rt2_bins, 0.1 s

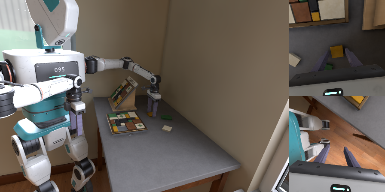R 260 1 74, 0 0 -100, 99 -13 0, 60. L 366 544 23, 0 0 -100, -88 48 0, 70. Base. Camera 918 -369 548, -53 77 -35, 80 60 9

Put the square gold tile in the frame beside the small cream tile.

0 128 128 128 128 128 128 135 128 128 128 128 128 128 115 128 128 128
